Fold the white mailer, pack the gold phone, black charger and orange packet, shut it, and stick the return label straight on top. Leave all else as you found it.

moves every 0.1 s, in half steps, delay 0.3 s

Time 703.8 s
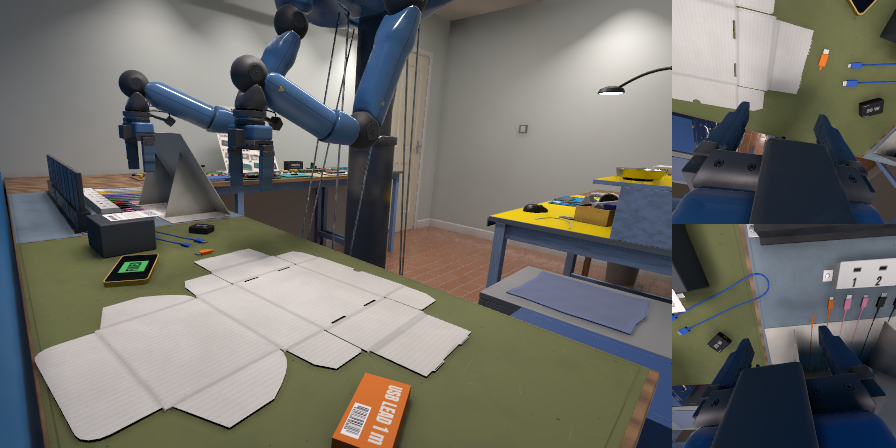C514 R363530517500600500424500565094e428491560 L457530451501600500424500565094e519495495

hold
B499504502
B495513509
R503498499 B490524517
B486534523
B484540526
L511498497 B484542527
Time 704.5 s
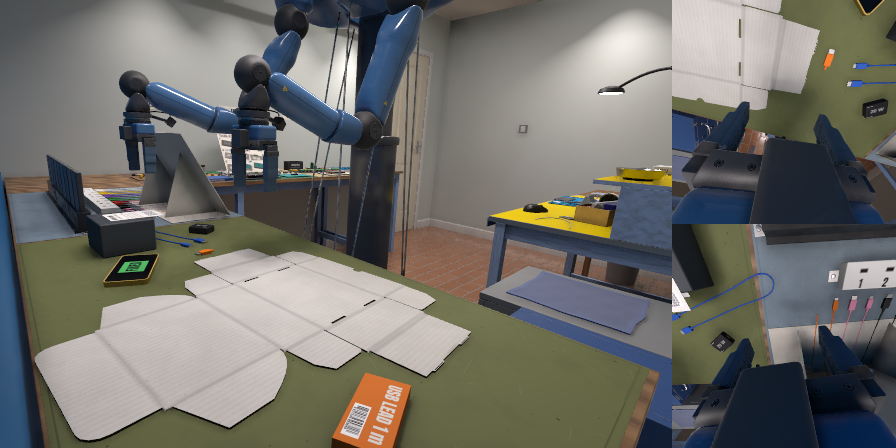C514 R368531512501600500422501563094e433491555 L464530449501600500422501563094e526495493

B486537525
B489528519
B493516511
hold
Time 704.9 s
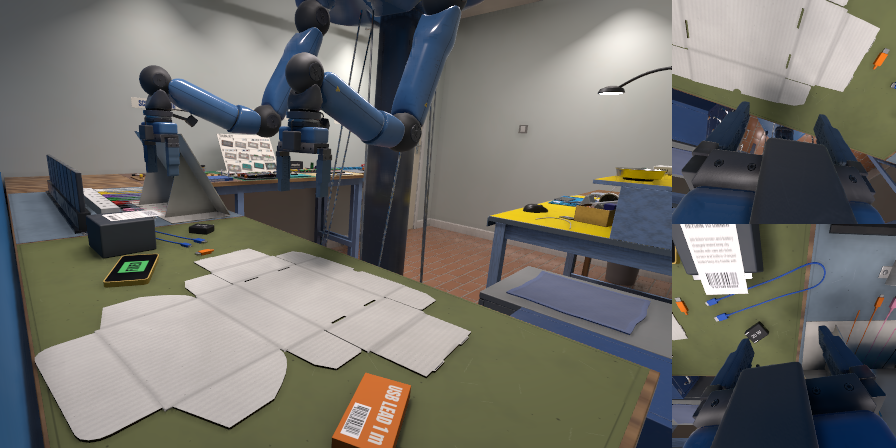C514 R394529493500600500418499557094e452491543 L494530438500600500418500557094e550495488

hold
hold
hold
hold
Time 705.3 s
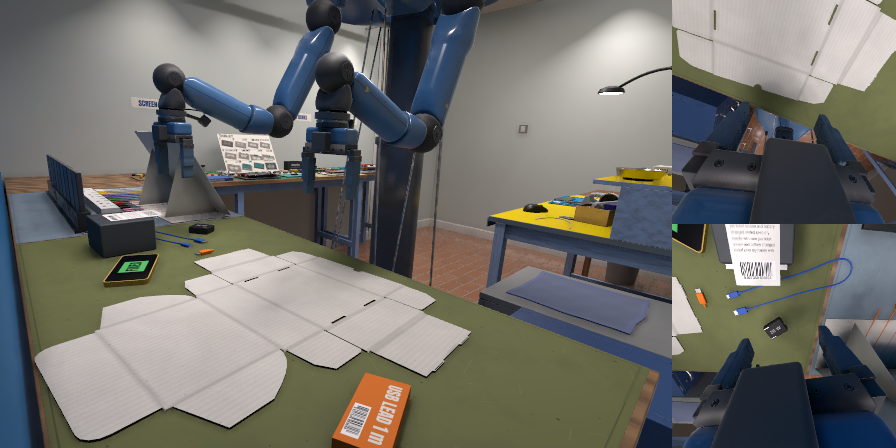C514 R398529490500600500417500555094e457491540 L500529437500600500417500555094e556495488

hold
hold
hold
hold
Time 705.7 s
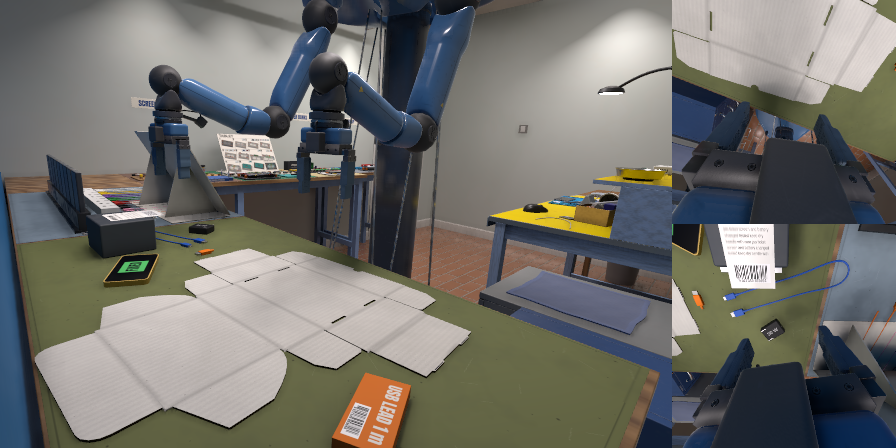C514 R398530490500600500417500555094e456491540 L499530437500600500417500555094e555495488

hold
R500502500 L500502500
R503510500e500512500 L503512500e500512500
R503526500e500530500 L503528500e500530500
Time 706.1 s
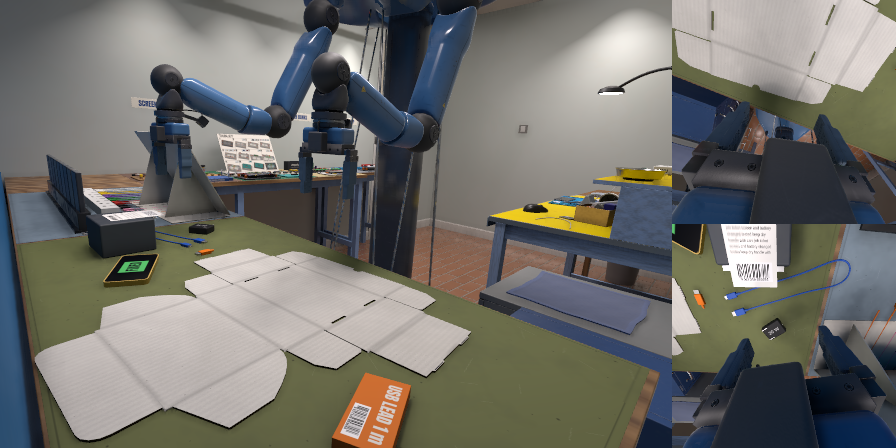C514 R398530490500600500417500555094e456491540 L499530437501600500417500555094e555495488

R502542501e500542500 L502542501e500542500
R498552499e502544501 L498550499e502544501
R497550500e502542501 L497550500e502542501
R500544500e502540501 L500544500e502540501
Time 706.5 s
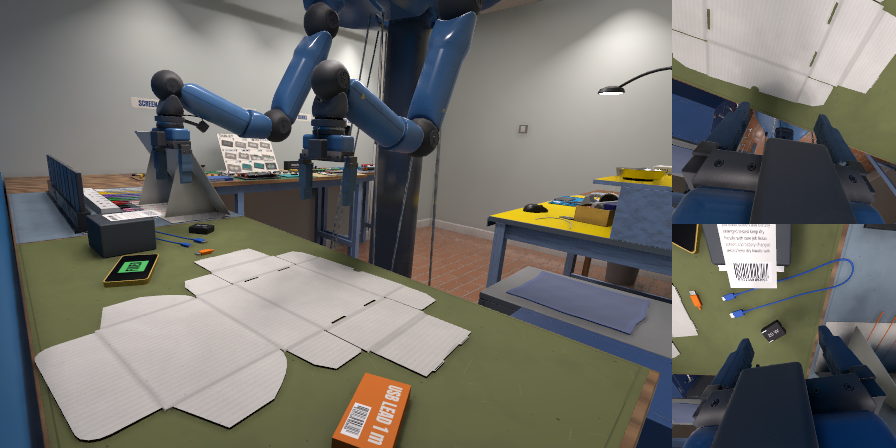C514 R398535490500600500416500555094e457496540 L500535437500600500417500555094e556501488

R500536500e500540500 L502536501e500540500
R502532501e498540499 L502532501e498540499
R500520500e498536499 L500522500e497536498
R500508500
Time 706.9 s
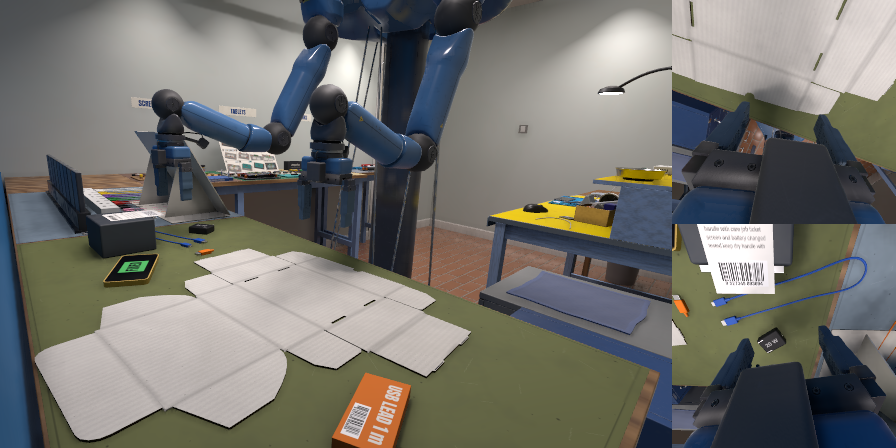C514 R398546490500600500417500555094e457505541 L499546437501600500417500555094e556510488

hold
hold
hold
hold
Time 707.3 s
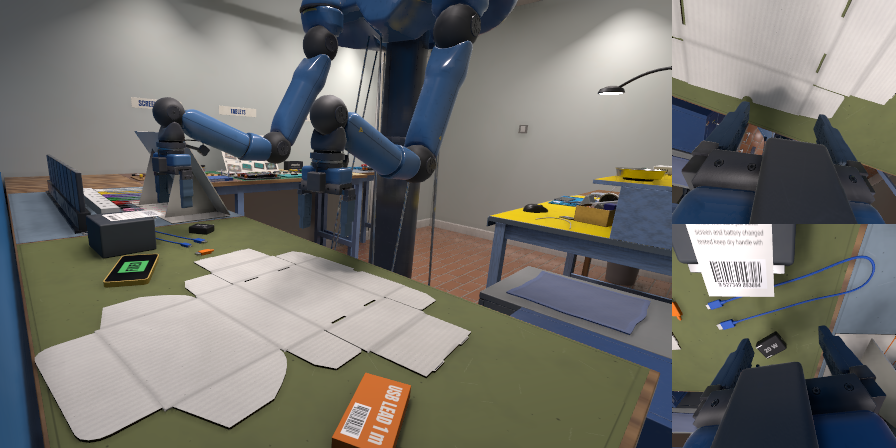C514 R398548490500600500417500555094e456510540 L499548437500600500417500555094e555514488

R522500459498502503460 L509500453494502505460
R544502418495504504460 L517500404487504511460
R553502402495504504460 L521502385485504511460
R553500402494506505500 L521502385483504513460
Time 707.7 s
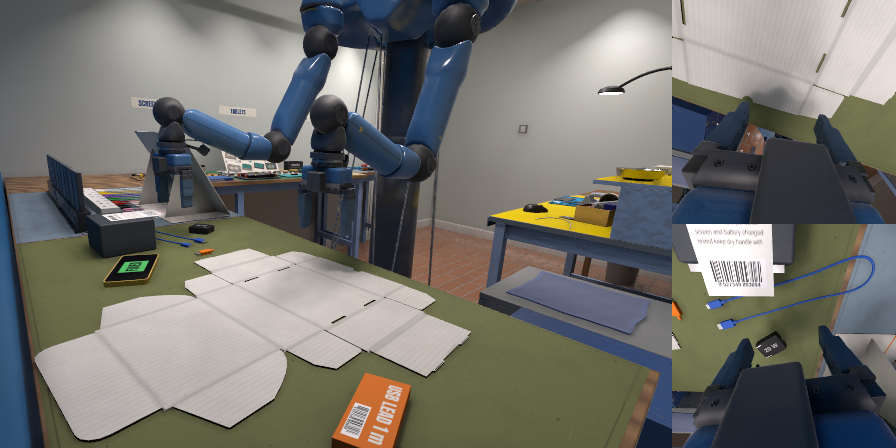C514 R400548487499600499417500556094e457509539 L500548433499600498417500556094e556514487

R552500407492506504500 L520500386483506513460
R551500409492504504460 L520498386482506512460
R551498409492504504460 L520496386482504512460
R551500409492506504460 L520498386483504513466
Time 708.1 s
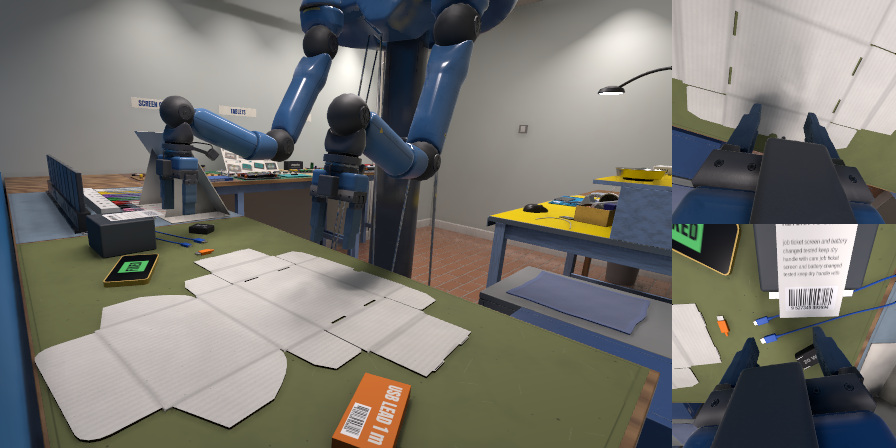C514 R411549465496600495419499559064e460507531 L504549408489599488419499559049e556512478

R550500406492506504465 L520498386483504513500
R552500404494504505500 L522498388482504512500
R552500407494504505500 L522498388482506512500
R551500408492504504500 L520498386483506513500
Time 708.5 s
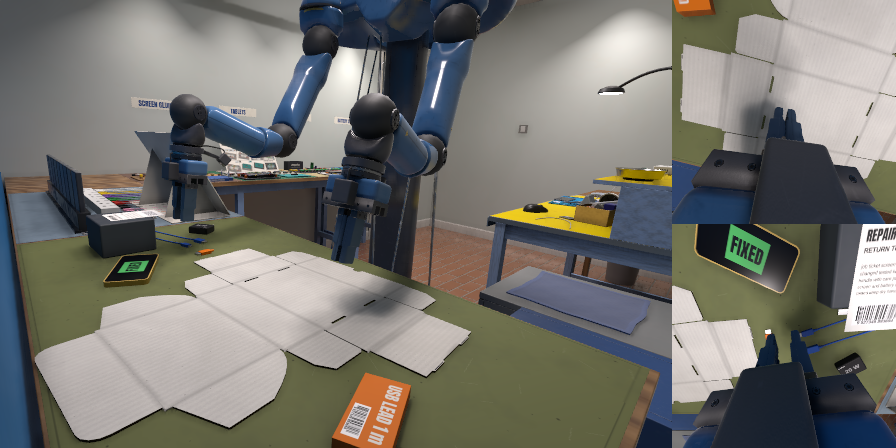C514 R422549445492599491422500562007e464503521 L509549384480595477421499562000e557507467

R549508412492504504500 L519504391483504513500
R544520418492504504500 L518516400483504513500
R527538448 L512534435489502509500
R511546478 L507546470
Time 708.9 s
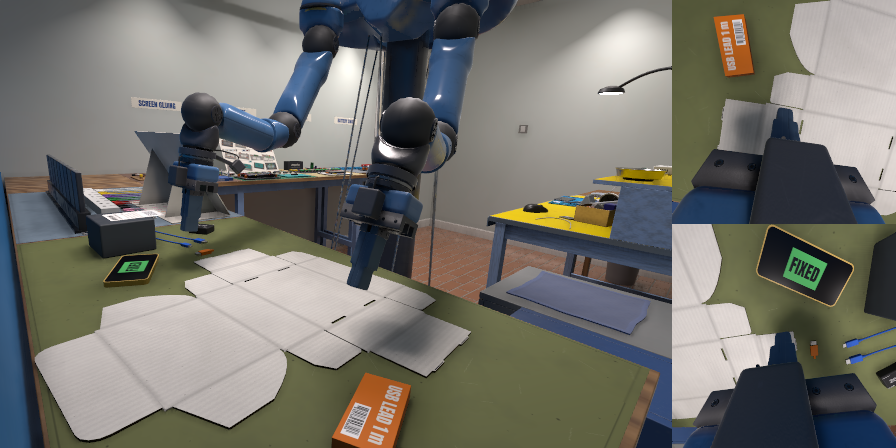C514 R433550425488598486424499565000e467494508 L513549359471590467424499565000e558499454

R502532497 L500532493
L498508499498500499500
hold
hold
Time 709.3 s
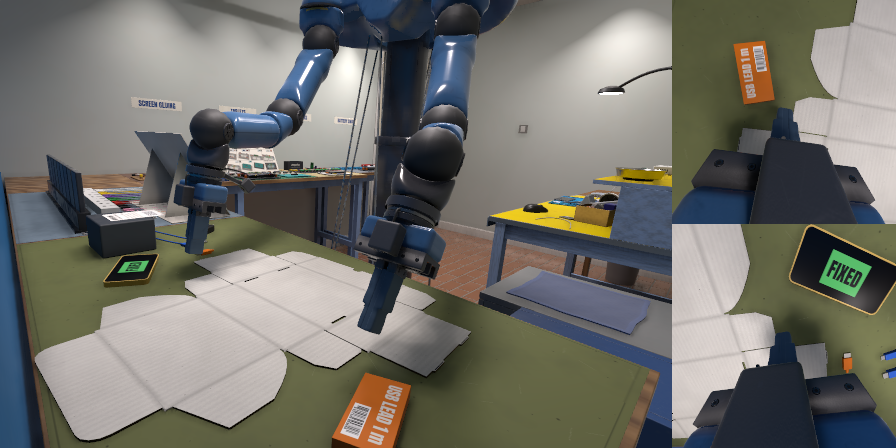C514 R437558417487598485424500565000e468488502 L515557350467587463425499566000e559493447

hold
hold
R500500500
R501500498 L502500501
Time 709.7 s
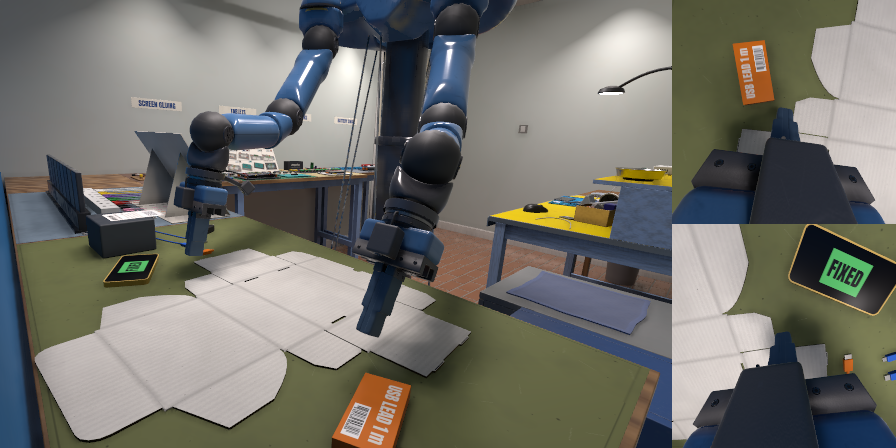C514 R437558417487598484424500565000e468489502 L515557350467587462425500566000e558493447

hold
R502498501
hold
hold
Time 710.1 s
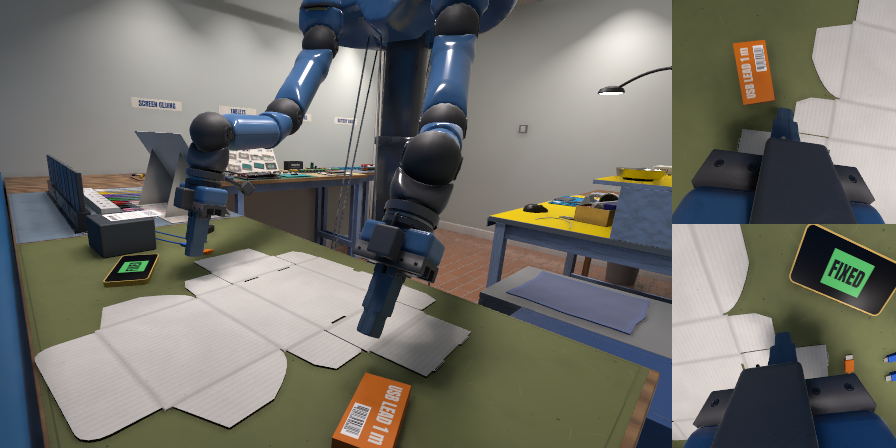C514 R437558417487598484424500565000e468488502 L515557350467587463425500566000e558493447

R497530500 L500530500501500498500
R497558500 L499558502505500496500
R497550500 L499552502
R498526499 L498528499501500498500
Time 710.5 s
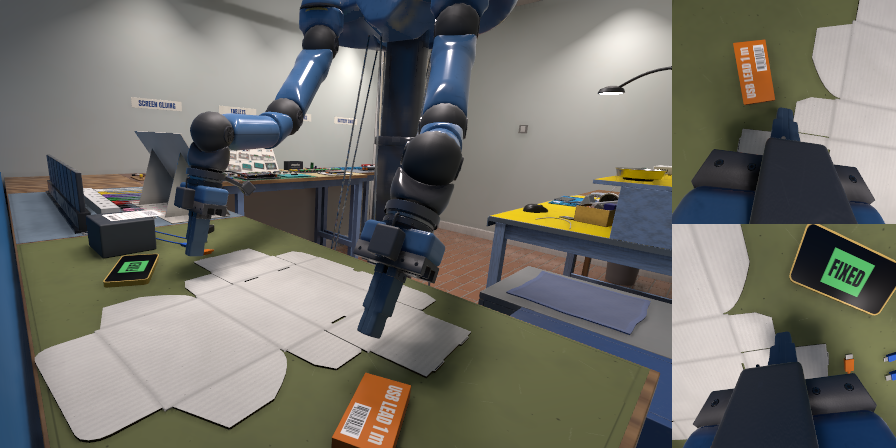C514 R437560417487598484424500565000e468488501 L515560350467587463425500566000e558492446

R500512500
L500504503
hold
hold
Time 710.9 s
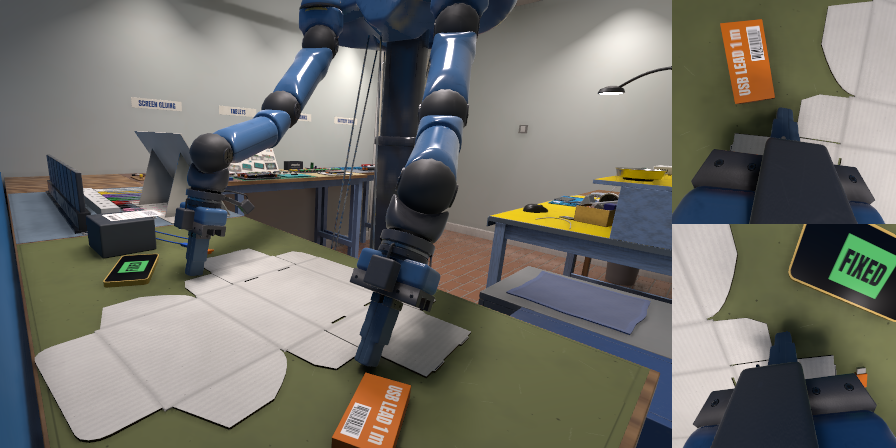C514 R437568417487598484424500565000e467484498 L515567350469588464425500566000e556486442

R519504508 L507504517
R534504517 L516504536501498498500
R536504526502494497500 L529506555506494495500
R526504529505490496500 L539506565513490492500
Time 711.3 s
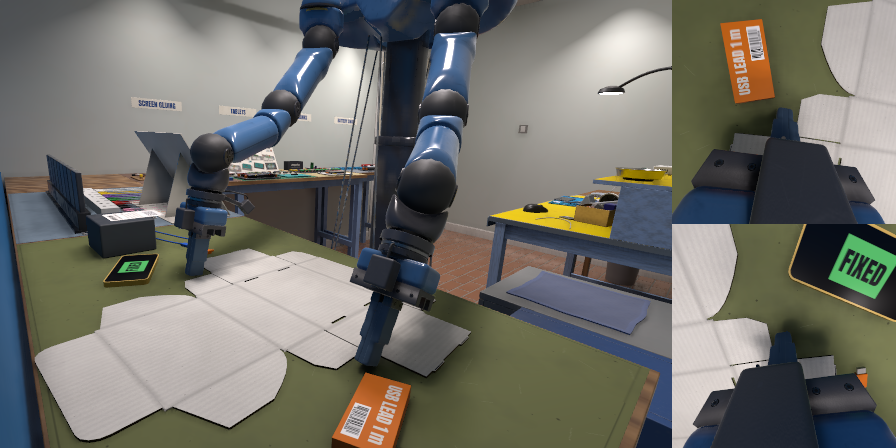C514 R438568417486598484424500565000e468486500 L515567351469588464425500566000e557489444

R521504530505488496500 L545506567514488490500
R519504528505486496500 L545506564514486490500
R517504524504486498500 L543506563514486490500
R517504524502486497500 L542506565514486490500
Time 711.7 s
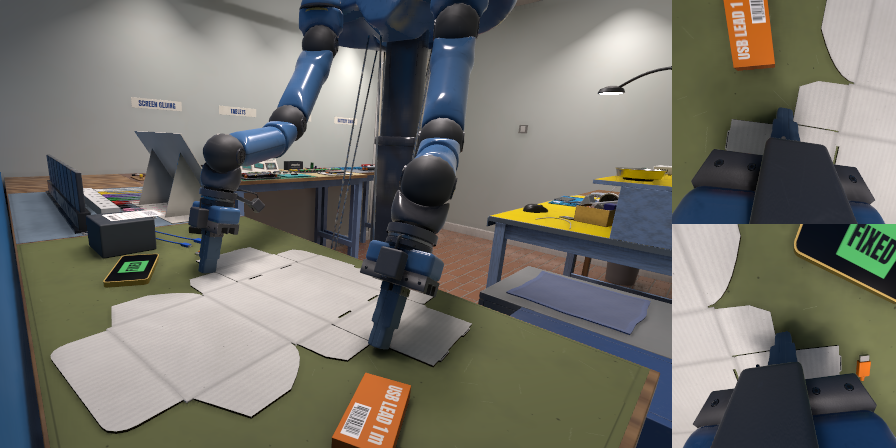C514 R443568422488598485420500561000e471494507 L522567363475591467420500561000e562502457

R519504528502486497500 L542506565514488490500
R519504528503488500500 L544506566516488492500
R520504527503488500500 L542506565516486492500
R520504527503488500500 L541506564516486492500
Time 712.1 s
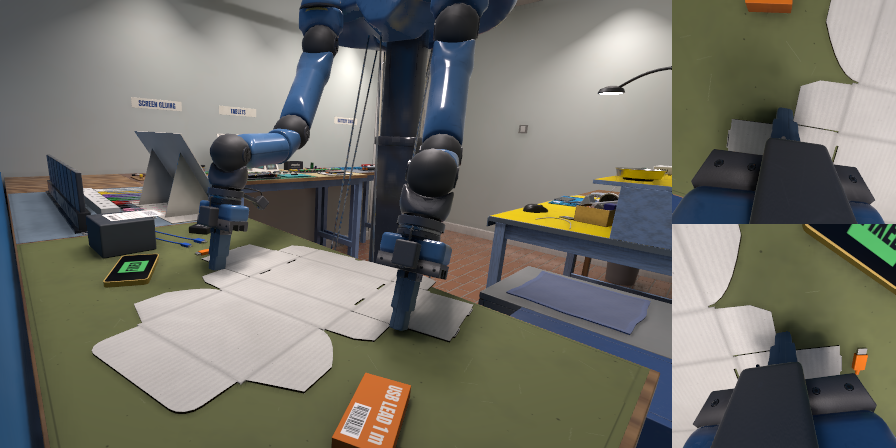C514 R446568427491598484415500552000e473500513 L531567375483595472415500552000e565509468

R519504526503488500500 L539506562515488493500
R520504524504488498500 L537506561513488495500
R520504524504488498500 L537506561511488495500
R520504524501488498500 L536506560505488496500
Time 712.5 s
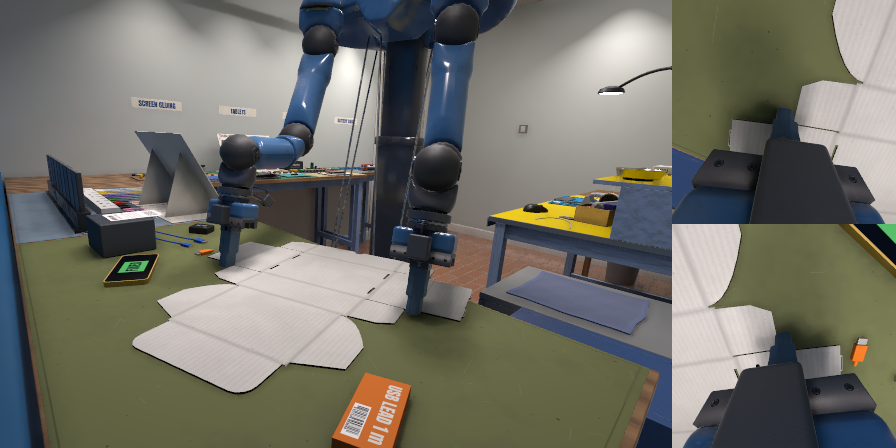C514 R450568432491598483410500544000e475504519 L539568388490598480410500544000e568513476

R520504524501488498500 L536506560504488498500
R521504522504490498500 L534506559503490500500
R519504521504490498500 L530504554503490500500
R516504516504490498500 L527504544504490498500
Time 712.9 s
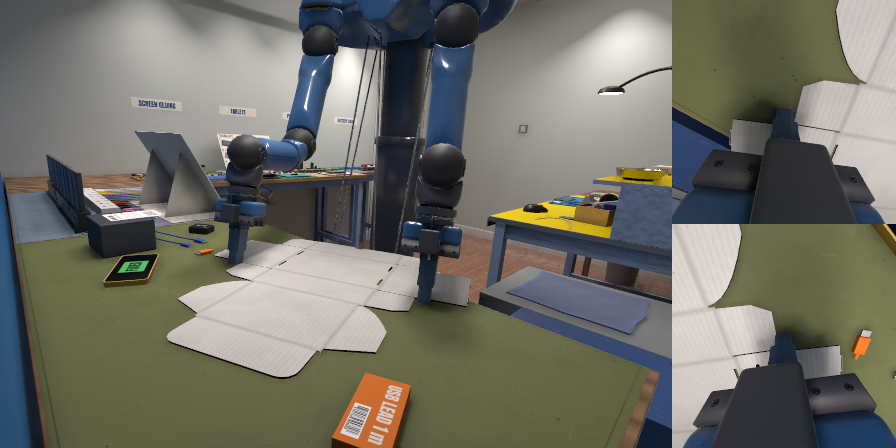C514 R453568436493598482407500536000e477508524 L546568400493598483407500536000e572517487

R501500498515494493500 L521502512516494494500
R487496483526498491500 L512498484526498491500
R486494482519500494500 L504494478519500494500
hold
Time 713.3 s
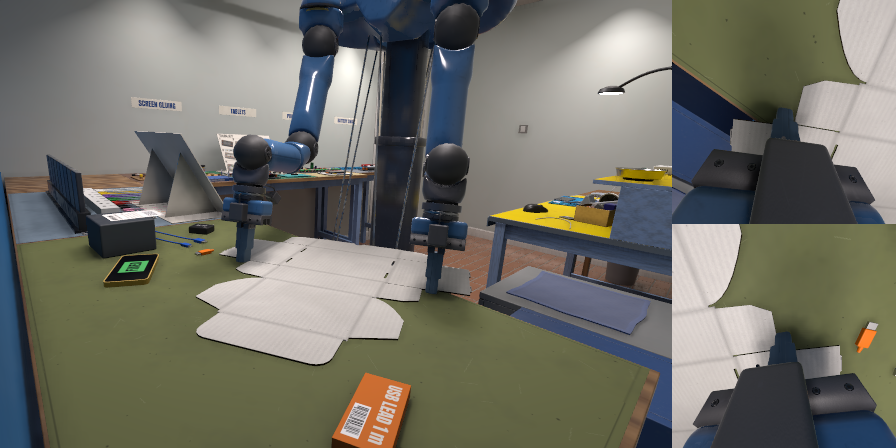C514 R455568438497599489405500530000e477507523 L551568407496599489405499530000e574518492

L502498501501500498500
R499494504
hold
hold
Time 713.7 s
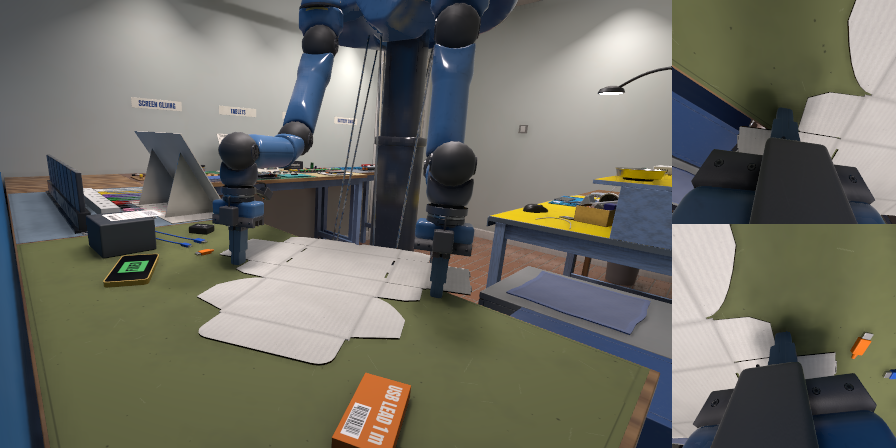C514 R454568435499600496405500530000e475502516 L551568404498600495405500530000e572516485

R498502499 L497502498 B500500501
R493502500500502500500 L491502496500502500500 B499500503
R488500503 L485500494 B498500506
R483498507500504500500 L479496495500504500500 B496500508
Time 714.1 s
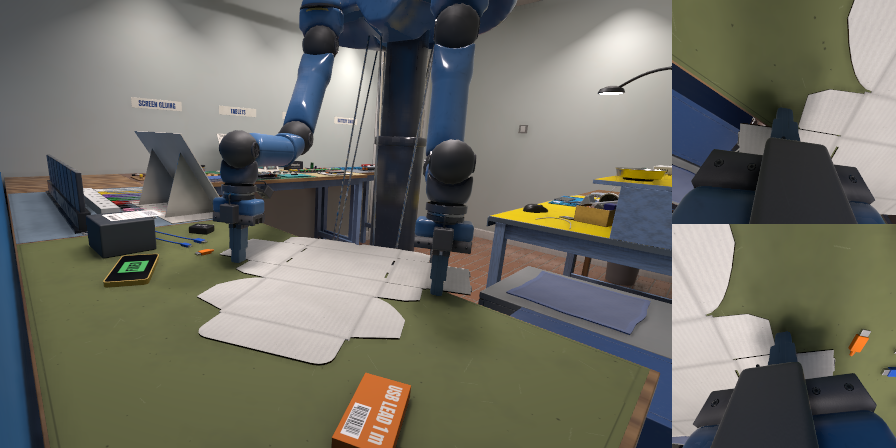C514 R454567436499600495405500530000e475502516 L551567405498600495405500530000e572516485

R477498508500506500500 L472498494500506500500 B495500511
R471498509500506500500 L464500491500506500500 B494500514
R466498509499506502500 L457500487500506500500 B493500516
R461500511499506502500 L454500484500506500500 B492500518
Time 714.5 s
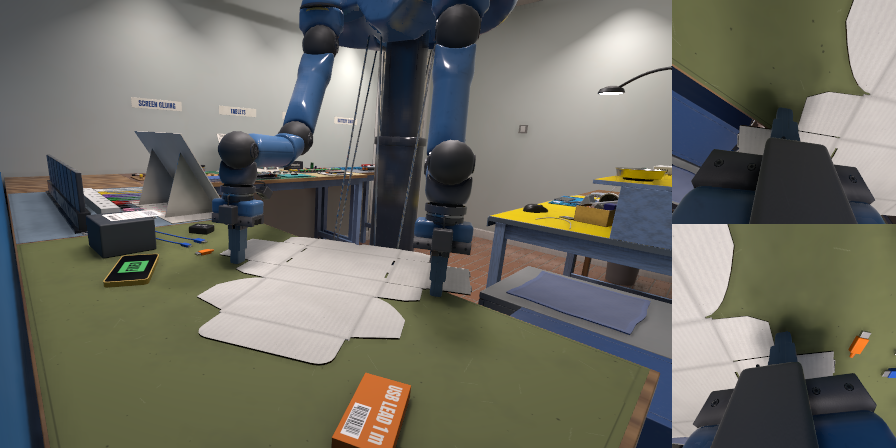C514 R453567436499600495405500531000e475502516 L551567405499600495405500531000e573515484

R459500513500508500500 L450498486499508502500 B492500520
R456498513500508500500 L447498485499508502500 B491500521
R454498514500508500500 L443498483500508500500 B490500521
R453500514500510500500 L442498484500510500500 B490499522
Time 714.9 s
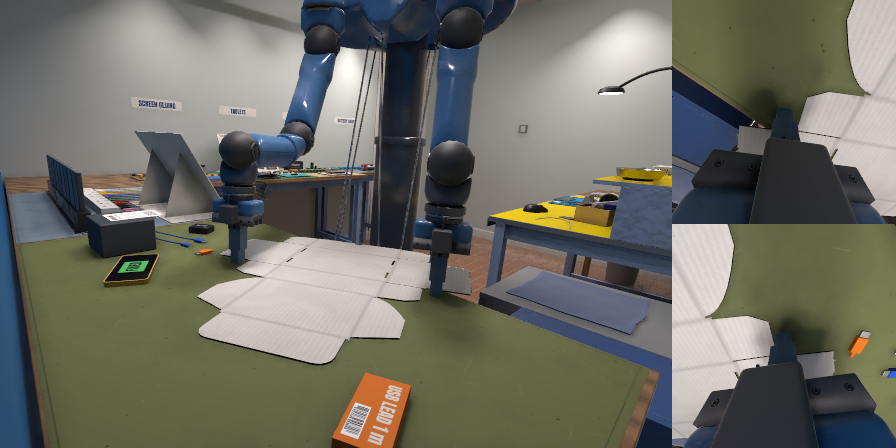C514 R453567436498600495405500531000e476502516 L551567404499600495405500531000e575514484

R453500514500510500500 L442498483500510500500 B491499523
R452500513500508500500 L441500484500510500500 B491499523
R454500513500508500500 L442500482499508501500 B491500522
R456500513500510500500 L446500483500508503500 B491500521
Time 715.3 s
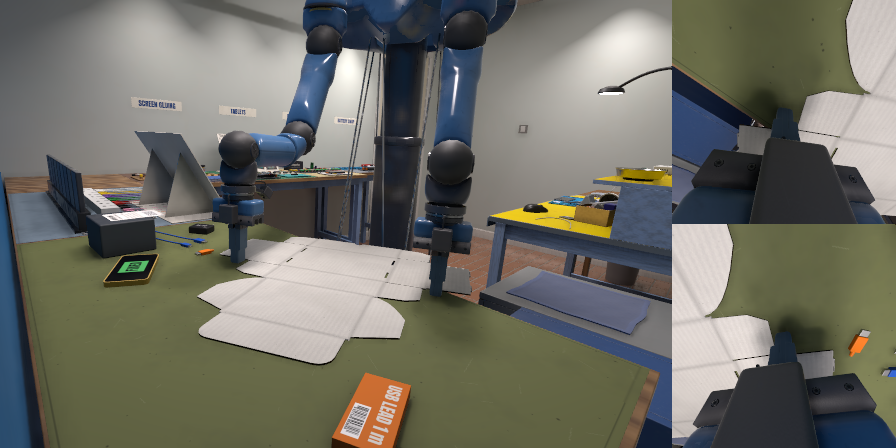C514 R453567436499600495405500531000e476502516 L551567404499600495405500531000e576510483

R460498511501508501500 L452498485501508501500 B491500519
R463498510501506501500 L455498487500508500500 B492500518
R467500511500506500500 L458498489500506500500 B493500516
R471500510500506500500 L465500491500504500500 B494500514
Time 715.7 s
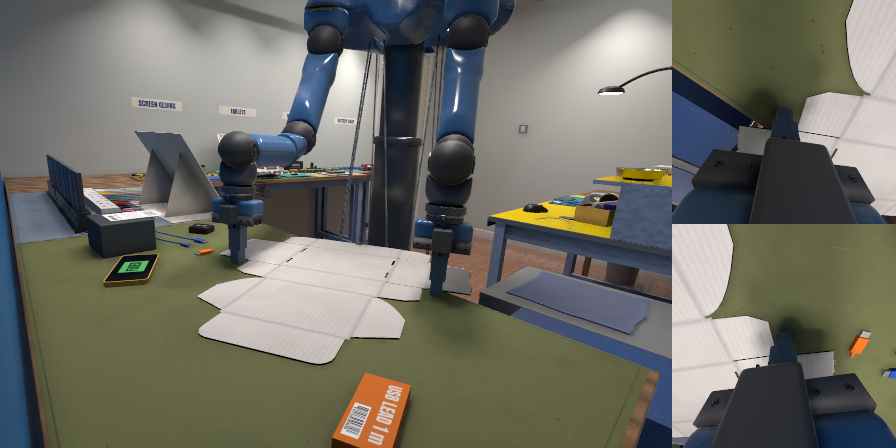C514 R453567436499600495405500531000e477502515 L551567404498600495405500531000e578506483

R477500507500504500500 L471500491500504500500 B495500511
R483500504500504500500 L479500494498504501500 B497500508
R488500502 L488498495 B498500505
L493500498
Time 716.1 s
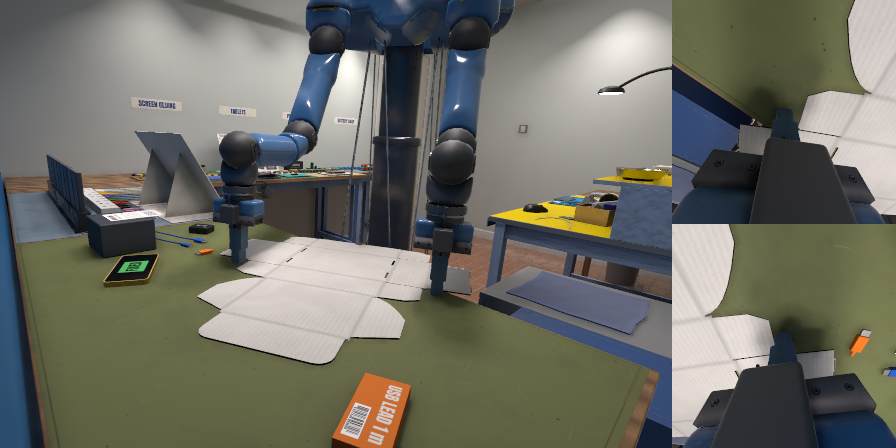C514 R454567436499600495405500530000e478502515 L551567405499600495405500530000e578503483

hold
hold
hold
R500506503 L491504502500502500500
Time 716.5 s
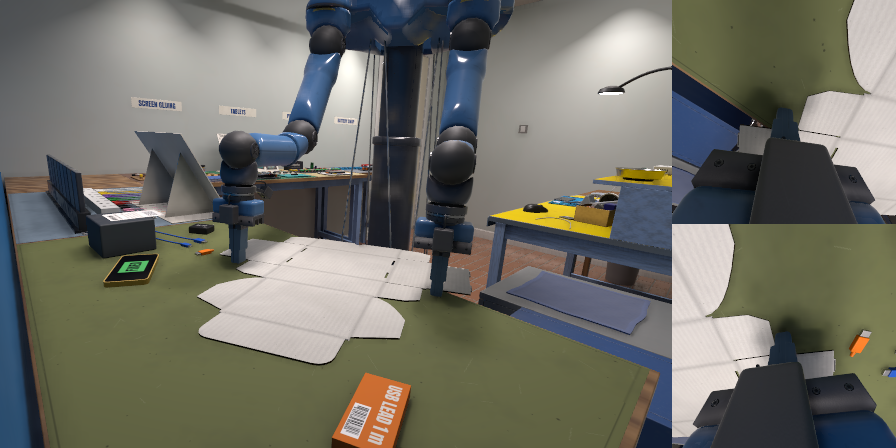C514 R454567436499600495405500531000e478501515 L551567404498600495405500530000e579502483

R501510502500502500500 L484510503502502499500
R506508498504502499500 L483508501506502498500
R512502493509500498500 L484504500510500497500
R511498491506500498500
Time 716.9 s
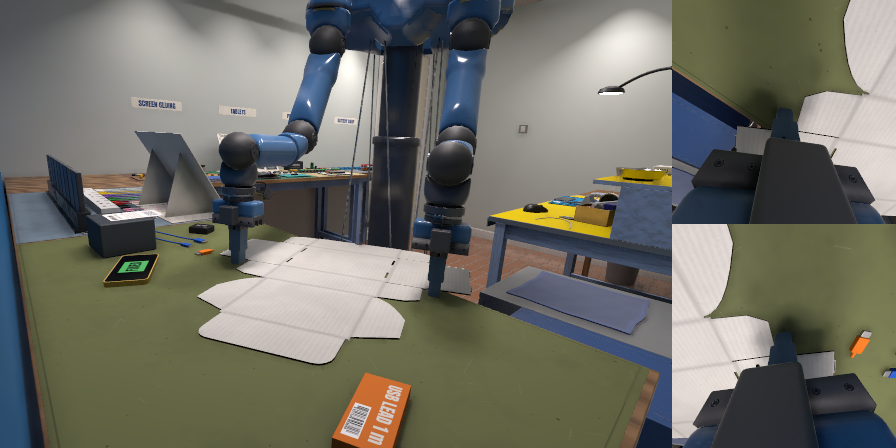C514 R454568436498600496405500531000e478501515 L549568405499600496405500531000e578501482

R506492495
R503486497496500498500 L497502500
R506478498493500498500
R510470497487500490500
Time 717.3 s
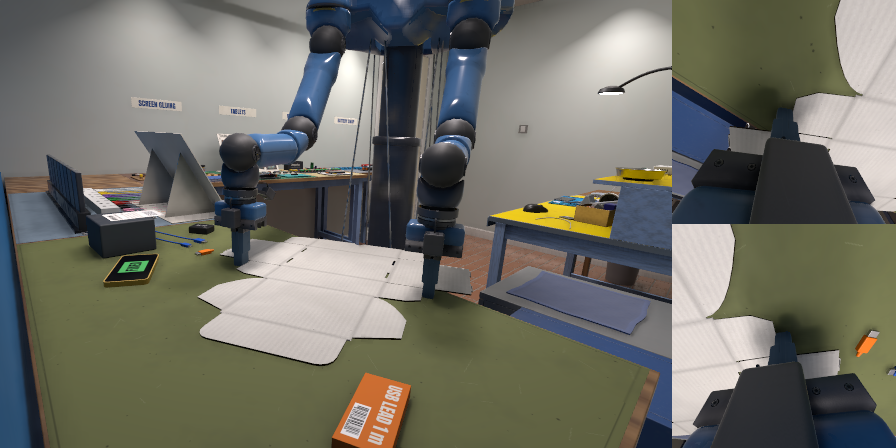C514 R456568435500600499405500531000e478499512 L548568405500600500405500531000e576498479

R521462494482502481500
R537456488477502475500
R554458481476502471500
R575470475480500470500
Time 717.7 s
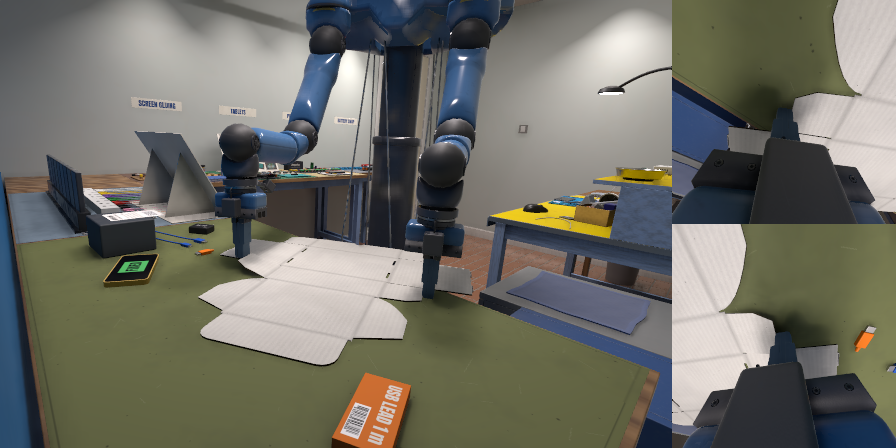C514 R457561435506599490406509532000e478502516 L548568405501600500405501531000e575498479

R585486472487500472500
R581504473490500472500
R571526476491500474500
R554540481493500475500
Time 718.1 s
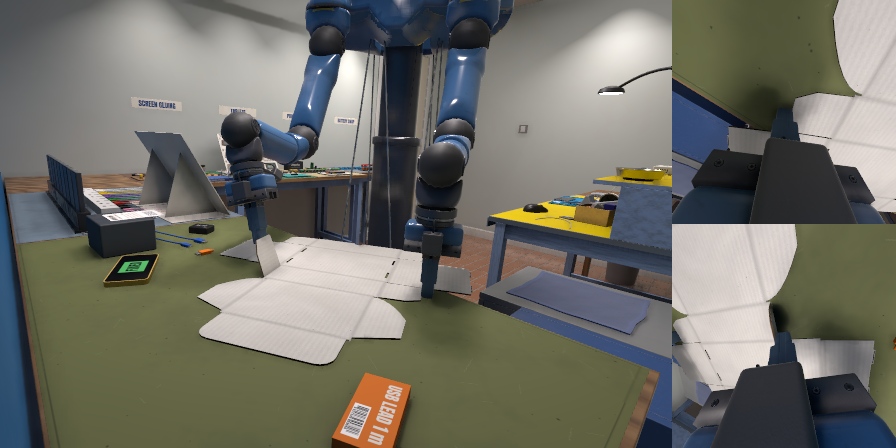C514 R472554430527593476410533529000e479505520 L547568405500600500405500531000e575498479

R538542487492500478500
R522534492493500482500
R519522495496500488500
R547508485498500494500
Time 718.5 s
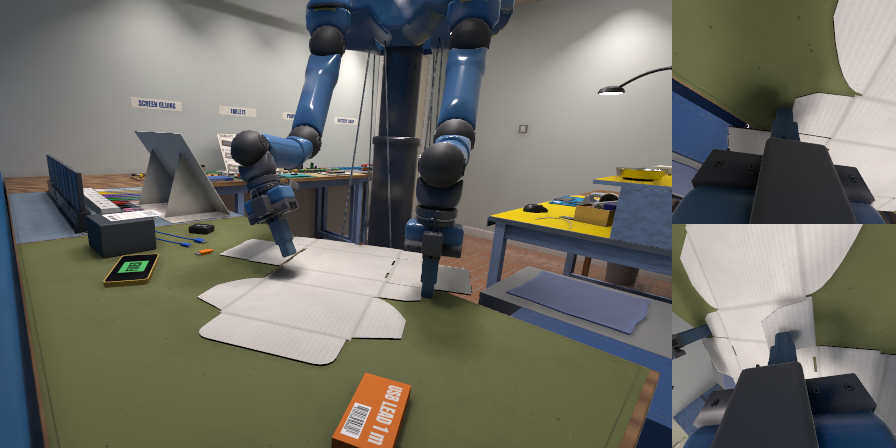C514 R485563425545584471419552527000e480505519 L547568405500600500405500531000e575498479

R575502475
R562516481 L497502500
R532534489 L496502501
R506522495 L496498501
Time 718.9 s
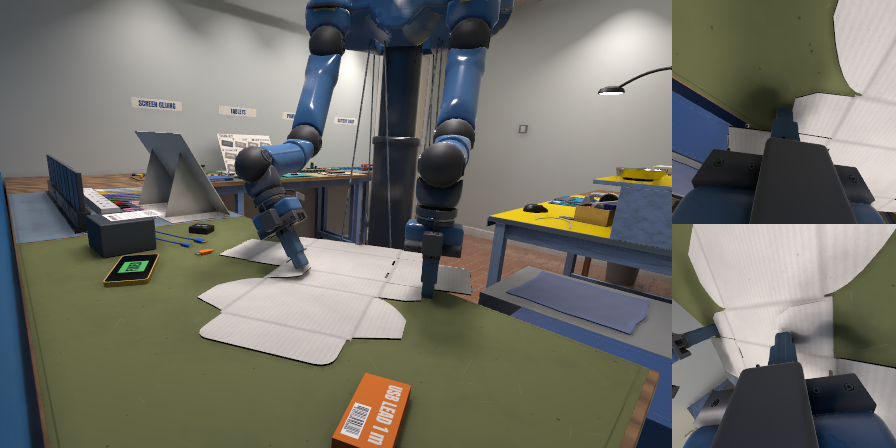C514 R493564423548582469421556526000e482504518 L548568405500600500405501531000e575498479

R500516500 L493494501498500501500
L493488501497500503500
L491482502495500507500
L483470504495500517500
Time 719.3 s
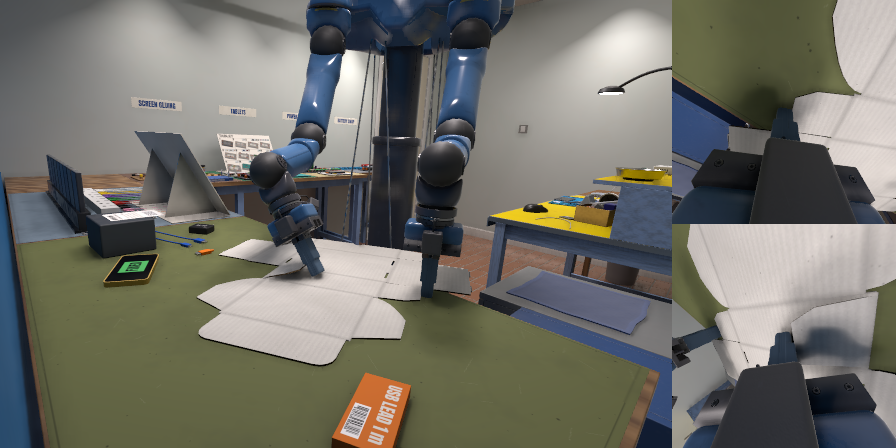C514 R497567421548582469421556526000e484503516 L547567405500600499405500531000e575498479

L475462507497500528500
L459458513498500535500
L438460519500500538500
L418472526503500536500
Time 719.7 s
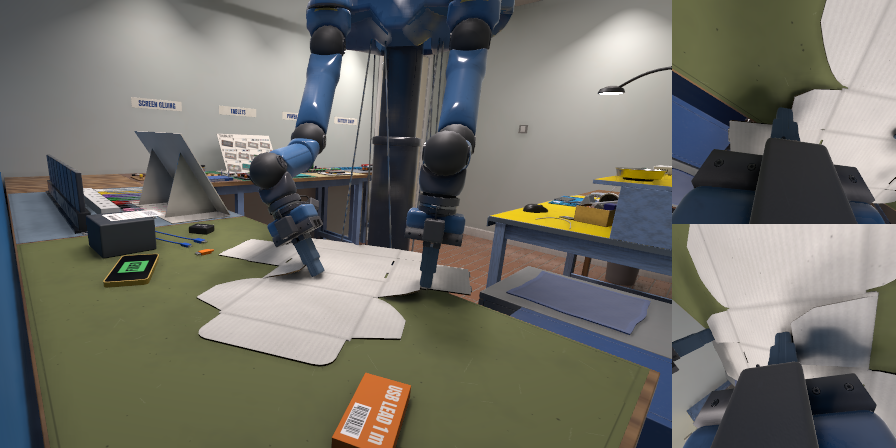C514 R497567421548582469421556526000e484503516 L546561405489599495405491531000e578502483

L415486525507498531500
L419506525510500528500
L430526521510500528500
L446540516509500526500
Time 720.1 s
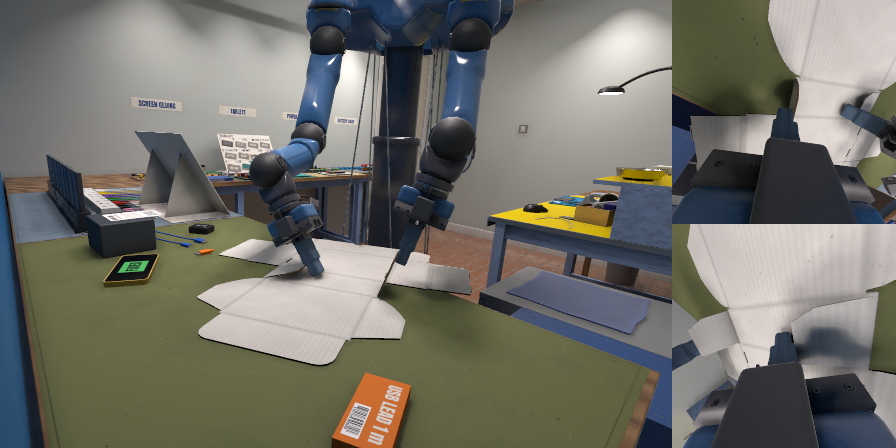C514 R497567421548582469421556526000e484503516 L530554411465594497410467530000e579505487

R500508503 L462544510508500522500
R504486520498502507500 L477534506505500516500
R509462539497504515500 L488522502503500510500
R514458558494504521500 L496510501502500506500
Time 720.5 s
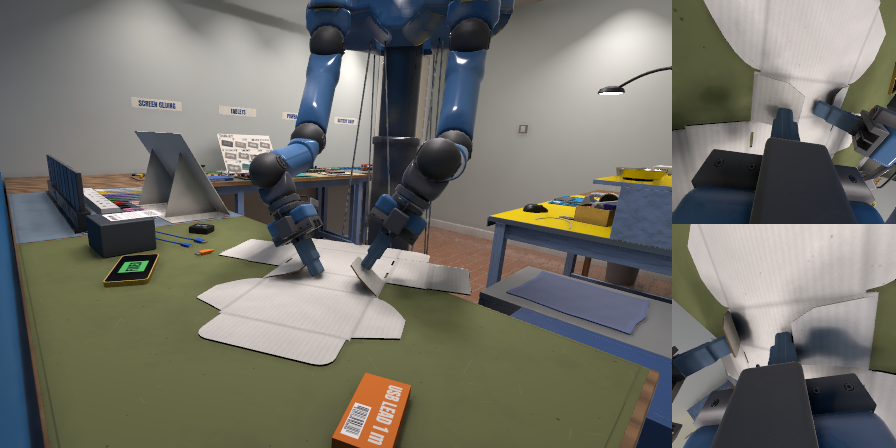C514 R497567421548582469421556526000e484503516 L518562415448585503418449527000e578505487

R517470574494504521500 L500500503
R517488584492506519500 L494488512494500489500
R515498585492504519500 L487476526490500475500
R514502587495504519500 L487470534486500467500
